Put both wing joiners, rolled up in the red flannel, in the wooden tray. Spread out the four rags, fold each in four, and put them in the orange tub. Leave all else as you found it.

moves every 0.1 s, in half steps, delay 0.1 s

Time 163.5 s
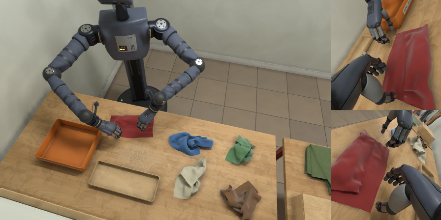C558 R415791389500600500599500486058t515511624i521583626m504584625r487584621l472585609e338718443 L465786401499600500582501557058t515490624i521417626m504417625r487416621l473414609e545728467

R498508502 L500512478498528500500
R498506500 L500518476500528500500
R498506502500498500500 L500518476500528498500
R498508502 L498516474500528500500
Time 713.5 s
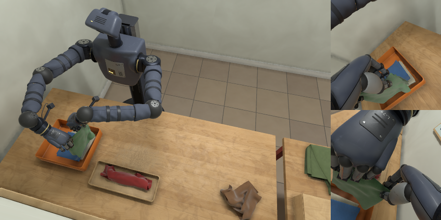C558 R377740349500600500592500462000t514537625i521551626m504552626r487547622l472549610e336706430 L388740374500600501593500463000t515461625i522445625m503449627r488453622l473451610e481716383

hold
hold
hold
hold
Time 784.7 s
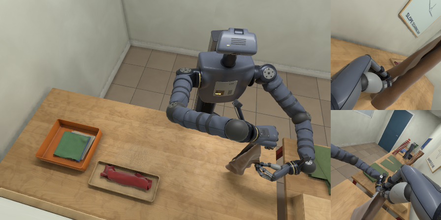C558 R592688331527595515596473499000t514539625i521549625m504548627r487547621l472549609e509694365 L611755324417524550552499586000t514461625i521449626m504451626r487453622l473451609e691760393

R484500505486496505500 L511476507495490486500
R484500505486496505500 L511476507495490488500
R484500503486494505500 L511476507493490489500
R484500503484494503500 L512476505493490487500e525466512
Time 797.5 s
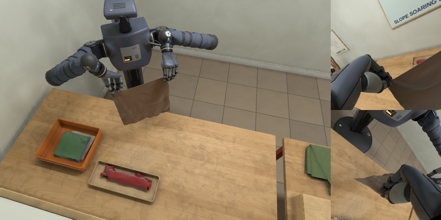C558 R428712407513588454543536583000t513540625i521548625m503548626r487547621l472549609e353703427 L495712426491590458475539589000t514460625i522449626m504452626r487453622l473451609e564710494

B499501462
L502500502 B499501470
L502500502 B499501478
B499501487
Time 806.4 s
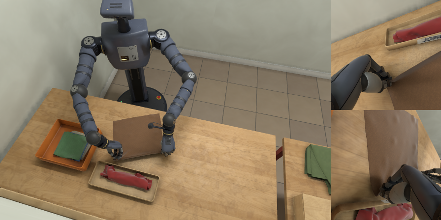C558 R423794351507585448566535566000t514540625i521548625m503549626r487547621l472549609e372739427 L492794357480598497487500599000t514460625i522449626m504451626r487453622l473451609e533745456

L500498502
hold
hold
R500494502 L498496504
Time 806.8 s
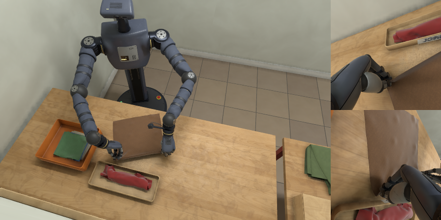C558 R423794351507585448566535566000t514540625i521548625m503549626r487547621l472549609e372739427 L492794357480598497487500599000t514460625i522449626m504451626r487453622l473451609e533745456

R499486506 L499486508502498498500
R497476510500498500500 L499474512e510480501
R497468512500496502500 L497466516502496498500
R495464514 L496464520502496496500
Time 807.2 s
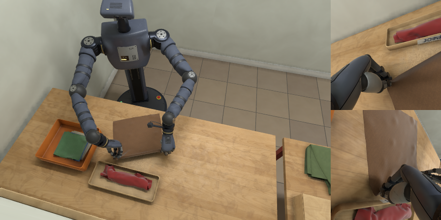C558 R422792352507585448566535567000t514540625i521548625m503549626r487547621l472549609e370738427 L492792358481598498486500599000t514460625i522449626m504451626r487453622l473451609e534743456

R495462516500496502500 L496464522502496496500
R496464520500494504500 L496462524500496496500
R496466522500494504500 L494464527498498496500
R494468527501492506500 L497468530496500498500
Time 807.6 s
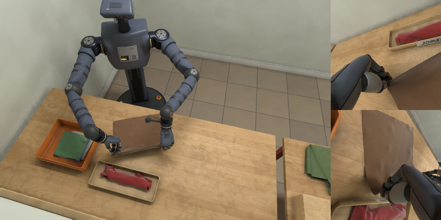C558 R422784356507585448563537569000t513540625i521548625m503549626r487547621l472549609e365735428 L491784363484599498483500599000t514460625i522449626m504451626r487453622l473451609e537739457

R494470529503490506500 L495470535494500499500
R495474531503490506500 L495472537494500499500
R495474531503490506500e482480502 L493474537494500499500
R495476533503490506500 L493476537494500501500
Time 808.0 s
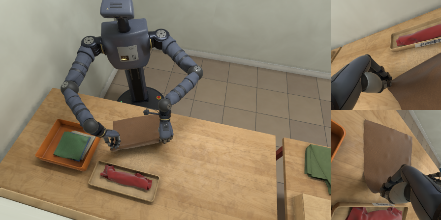C558 R420778362507586449556539573000t513540625i521548625m503549626r487547621l472549609e360732428 L490777370486599493483504598000t514460625i522449626m504452626r487453622l473451609e543737461

R493480535503488508500 L493478539494500501500e526490522
R495484537503488508500 L494482541492500499500e524488520
R493490535503488508500 L494488543492500499500
R493494535503488506500 L494492545494500499500
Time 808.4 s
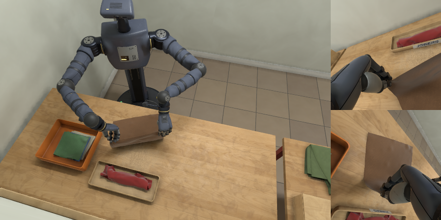C558 R419773369506587451548540578000t513540625i521548625m503549626r487547621l472549609e356729429 L488772378486598487482510598000t514460625i522449626m504452626r487453622l473451609e548736466

R493494533503488506500 L494492545494500499500
R495494535503488508500 L492494545494500499500
R495496535503488508500 L492498545492500501500
R493500535503488508500 L494502545492502501500
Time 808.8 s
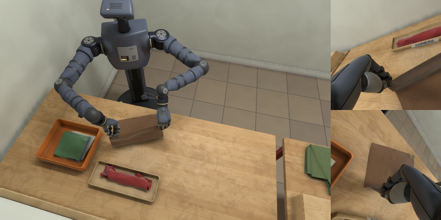C558 R418772377506588453538541583000t513540625i521548625m503549626r487547621l472549609e353728430 L487771387487598482482516597000t514460625i522449626m504452626r487453622l473451609e552736470

R493506537503488508500 L494506545494502499500
R493510537503486506500e484494505 L494510545494500499500
R493512537503486506500e486498505 L492514543494500499500
R493512537503488506500e486502505 L494516541492500499500
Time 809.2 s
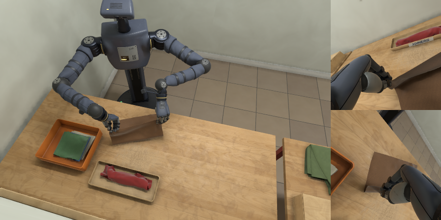C558 R416773384506589455528542586000t513540625i521548625m503549626r487547621l472549609e350728431 L485772397488596476483522596000t514460625i522450626m504452626r487453622l473451609e556738475

R493518537505488506500 L494518541492500499500
R493518535505488508500 L494520541494500499500
R495520535503488508500 L491522539494500499500
R495524533503488506500 L493526539494500501500e508512517
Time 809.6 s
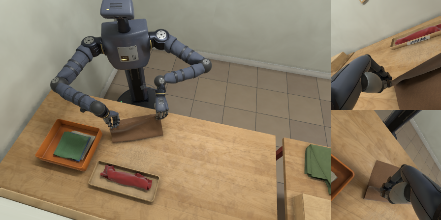C558 R415776392506590457518541589000t513540625i521548625m503549626r487547621l472549609e347729432 L484775406489595471483527595000t514460625i522450626m504452626r487453622l473451609e558741479

R495526531503488506500 L495528537494500501500
R495526531503488506500 L495530533494500499500
R495528531503488506500 L495532533494500499500
R494528527503490506500 L495530531
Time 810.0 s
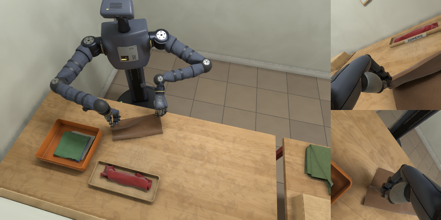C558 R414782399505591459508540591000t513540625i521548625m503549626r487547621l472549609e345731433 L483781413489593466483532593000t514460625i522450626m504452626r487453622l473451609e560745483

R496524522502490504500 L494524527496500500500
R498518518502492504500 L496520522
R497514514502494504500 L498516518496500498500
R499510510 L499510510
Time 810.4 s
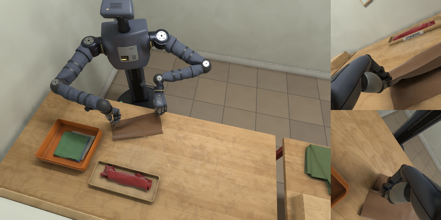C558 R413787404505592461500539592000t513540625i521548625m503549626r487547621l472549609e344733434 L482787419489592463483535592000t514460625i522450626m504452626r487453622l473451609e560749486

R500504504500498500500
hold
R500500500
hold
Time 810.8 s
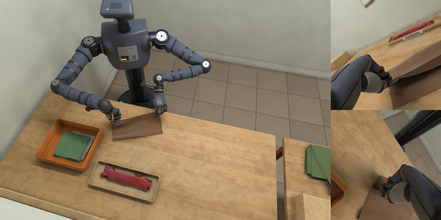C558 R413788406505592461498539592000t513540625i521548625m503549626r487547621l472549609e344734434 L482788420490592462483536592000t514460625i522450626m504452626r487453622l473451609e560750486

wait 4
R500502502498498500500 L498504504
R499506506498496502500 L499508506
R499510508498494502500 L499512508498500498500
R499512508496494502500 L501516510496498498500
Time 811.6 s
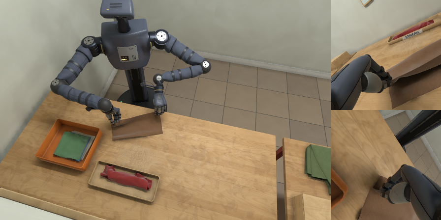C558 R412789406505592461496540592000t513540625i521548625m503549626r487547621l472549609e344734434 L481789421490592462483536592000t514460625i522450626m504452626r487453622l473451609e560751487

R499514510496494502500 L499516510496498498500
R499514510496494502500 L499516510498498496500
R501516510496492502500 L499516512498500496500e498504500
R499516510494492503500 L501518512498500498500
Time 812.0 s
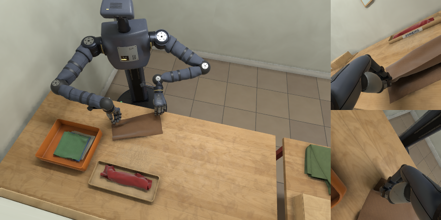C558 R412792408506591458491542590000t513540625i521548625m503549626r487547621l472549609e344735434 L481793423493591459483539590000t514460625i522450626m504452626r487453622l473451609e559754487

R499518514494494503500 L501518512496498498500
R499518516494494503500 L501518512
R499518514494494503500 L499514510498498498500
R501516512496496502500 L501512508498498498500
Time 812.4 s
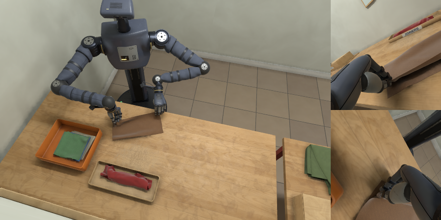C558 R412796411506589455485546588000t513540625i521548625m503549626r487547621l472549609e343737435 L482796425494590457483541589000t514460625i522450626m504452626r487453622l473451609e559756488

R501512510496498502500 L501510508498498498500
R501508506496498500500 L501508506
hold
R498502502
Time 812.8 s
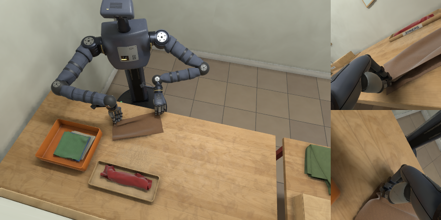C558 R412799413506588452483548586000t513540625i521548625m503549626r487547621l472549609e343738435 L482798427495590456482542589000t514460625i522450626m504452626r487453622l473451609e558757489

hold
R500500500
hold
R500496504502500500500t503513495i500495498m501498498r500504501l499503501 L501498506502500500500t502486494i499507497m500501498r500496501l499497501
R499492510506502499500t503498498i500509501m501510499r500512501l498511501 L499494512504502500500t502501498i500493501m500489500r499488501l498489502
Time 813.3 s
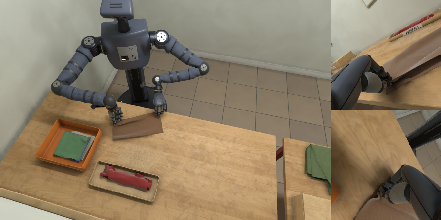C558 R412799413506588452483548586000t513540625i521548625m503549626r487547621l472549609e343738435 L482798427495590456482542589000t514460625i522450626m504452625r487453622l473451609e558758489

R497488512508504499500t502485500i500521501m501520499r499521501l500522500 L499486514508502497500t501515499i500481500m500477501r500479500l499481501
R497484512510506499500t502481501i499518500r500523501 L499480512510504497500t502517499i500477500m500482500r500479499l500480500
R497480510510508497500t501483501i500518499m500514500r500514499 L501478510512506495500t501516500i499482498m500487499r501487499l501487499
R497478508510510497500t500492500i500508500r501506499l501506499e496486500 L501476508511508493500t500508500i500492499m500495499r500494500l501492499
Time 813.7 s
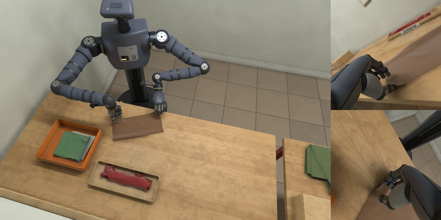C558 R412796415505590458487543589026t515526625i521566626m504568625r487570623l471570610e342737436 L481795430496592462485537592027t515474624i521432626m504432625r487431622l471430610e559756489

R499476506510510497500 L500476504509508493500t500502500i500498500m500497500r500498500
R498476504510510497500 L500476504509508493500
R498478502510512497500 L500478502510510495500
R498480498510512497500 L498480498510510495500
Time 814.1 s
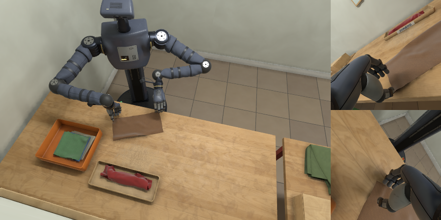C558 R411791417504593464494536593037t515521624i521572626m504572625r488573622l472574609e341735436 L482790431499595469493531595036t515479624i521428625m504428625r487428621l472425609e560751487

R500482496508512497500t500501500 L498482496508512495500
R501482494508514497500 L498482496508512495500
R501482494506514497500 L500484496508512497500e508472499
R501484494506512497500 L500484498508512497500
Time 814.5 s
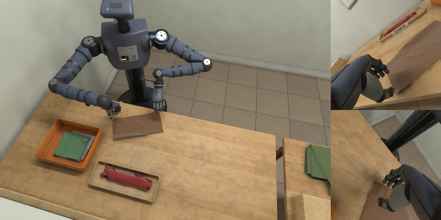C558 R411787416503595470505530595036t515521624i521572626m504572625r488573622l472574609e341734436 L481787431499597475502525597036t515479624i521428625m504428625r487428621l472425609e561746487

R501484492506512497500 L500484496508512497500
R501482492506514495500 L498484496508512497500
R501482494506514495500 L498484496508512497500
R501484494506514497500 L498482496508514495500
